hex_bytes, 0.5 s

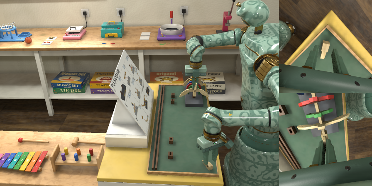R 263 797 1451, 0 100 -5, 99 -1 -10, 5. L 248 871 952, 0 100 0, -91 0 -42, 32. Base. Camera 927, -3 49 87, 100 5 0

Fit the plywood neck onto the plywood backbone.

7FC803840800800800FFF80080683B800800800B5A800800800
